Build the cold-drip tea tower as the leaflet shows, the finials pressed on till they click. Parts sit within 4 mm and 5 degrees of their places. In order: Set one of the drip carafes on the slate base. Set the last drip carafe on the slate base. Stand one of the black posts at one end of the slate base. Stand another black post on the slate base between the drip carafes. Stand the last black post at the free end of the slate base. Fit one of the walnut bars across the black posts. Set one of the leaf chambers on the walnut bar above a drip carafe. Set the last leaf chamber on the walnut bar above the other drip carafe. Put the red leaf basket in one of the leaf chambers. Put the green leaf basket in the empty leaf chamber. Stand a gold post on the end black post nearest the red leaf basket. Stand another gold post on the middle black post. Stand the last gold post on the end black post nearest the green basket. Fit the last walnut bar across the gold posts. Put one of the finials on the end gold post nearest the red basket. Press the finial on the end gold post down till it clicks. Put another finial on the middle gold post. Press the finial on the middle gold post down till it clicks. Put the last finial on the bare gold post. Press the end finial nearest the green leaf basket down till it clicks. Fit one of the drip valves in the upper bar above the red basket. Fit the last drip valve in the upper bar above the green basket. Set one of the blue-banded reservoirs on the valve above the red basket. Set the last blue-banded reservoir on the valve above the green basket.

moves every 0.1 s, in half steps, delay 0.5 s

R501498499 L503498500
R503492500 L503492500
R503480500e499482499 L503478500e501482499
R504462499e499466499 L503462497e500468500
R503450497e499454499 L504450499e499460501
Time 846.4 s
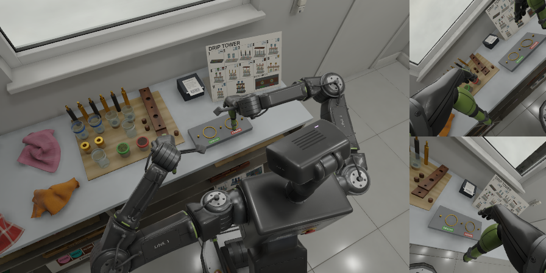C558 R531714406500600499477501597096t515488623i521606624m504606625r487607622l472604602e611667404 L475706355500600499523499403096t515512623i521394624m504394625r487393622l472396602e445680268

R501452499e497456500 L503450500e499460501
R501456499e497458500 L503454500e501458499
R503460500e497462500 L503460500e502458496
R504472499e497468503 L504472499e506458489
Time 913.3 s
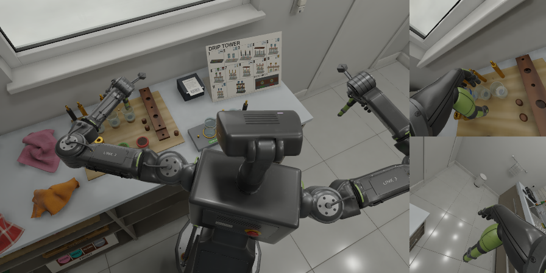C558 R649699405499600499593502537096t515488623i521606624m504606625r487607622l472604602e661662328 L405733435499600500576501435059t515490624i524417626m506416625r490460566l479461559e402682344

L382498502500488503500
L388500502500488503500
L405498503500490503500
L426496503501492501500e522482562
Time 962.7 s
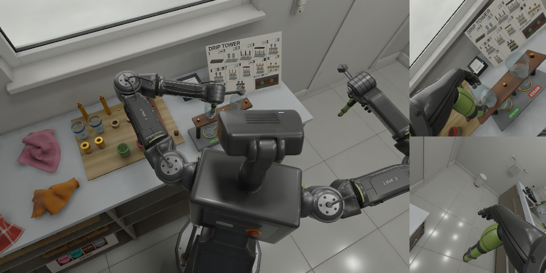C558 R650699405499600499593502537096t515488623i521606624m504606625r487607622l472604602e661663328 L511721425498600500519500402051t515489624i524423625m507424625r490457555l478458551e440665397

L499506499
L499506499t500477497
L497508497
L497508497e500498500
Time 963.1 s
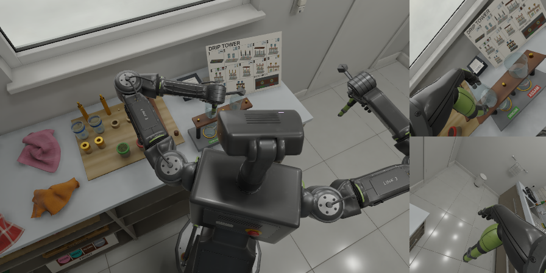C558 R650699405499600499593502537096t515488623i521606624m504606625r487607622l472604602e661663328 L512722425498600500519500402051t517489624i524423625m507424625r490457555l478458551e440665397

L499508499
L499508499
L499510499
L499510499
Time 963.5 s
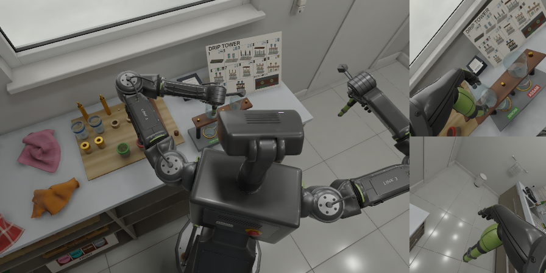C558 R650699405499600499593502537096t515488623i521606624m504606625r487607622l472604602e661663328 L512723425498600500519500402051t516489625i524423625m507424625r490457555l478458551e441665398

L499508499
L497506497
hold
hold
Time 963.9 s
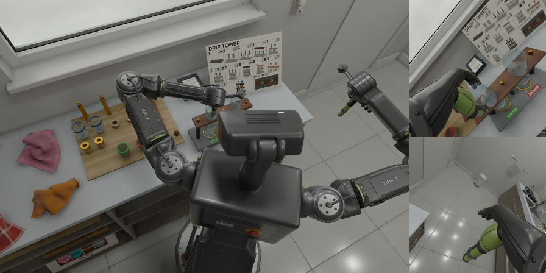C558 R650699405499600499593502537096t515488623i521606624m504606625r487607622l472604602e661663328 L512726424498600500519500402051t516489625i524423625m507424625r490457555l478458551e441666398

Lt501482498i499508499m499508498
L499500499t500494500i500503500m500503500
L499498499t500501500i500499500m500499500
L499494499t500503500i500497500m500497500
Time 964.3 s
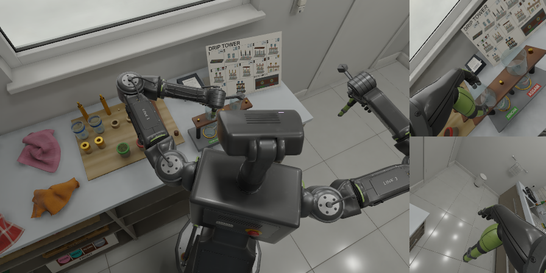C558 R650699405499600499593502537096t515488623i521606624m504606625r487607622l472604602e661663328 L512727424498600500519501402051t516489625i524423625m507424625r490457555l478458551e441667398

L497486497t500505500i500495500m500495500
L497472497t500515500i500482500m500480500r500502504l500502504
L487456498500498500500t500518499i500482501m500477500l500501503
L475448499500492500500t500512499r500502507l501502506
L449462498500486500500i500493500m500493500l501501502
L422486498500480500500m500499500r500500503l500500502e445498461
